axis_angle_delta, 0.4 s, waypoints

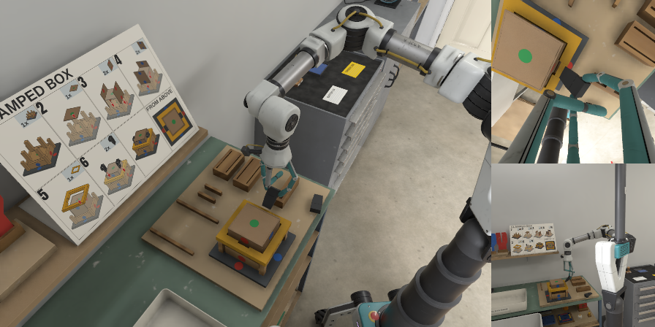R 538 -202 172, 1 2 -100, -58 -82 -3, 57, tips 0 53 154, 22 13 200, -22 13 200. Base. Camera 665 468 1027, -5 -68 -73, -100 6 1

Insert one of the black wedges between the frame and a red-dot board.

position: 0.2 0.9 0.2; rotation: -0.75 0.61 0.26 1.4; gripper: 4.1; thumb: 0.0 0.0 0.1; index: -1.2 -0.1 -0.3; middle: 1.2 -0.1 -0.3
base: 0.0 0.0 0.0
